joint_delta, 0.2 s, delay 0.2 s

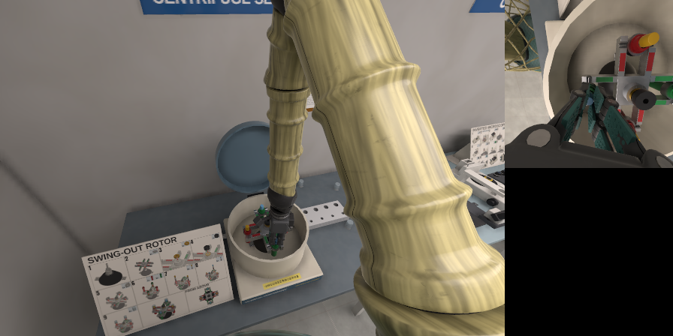R joints 138 -3 -3 134 -126 6 -125, 513 -232 193, 0 1 -100, 95 -33 0, 10. Torso joints 773. Base. Camera 132 -26 854, 75 -23 -62, -29 -96 0

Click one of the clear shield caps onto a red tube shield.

R499498500498500502501523
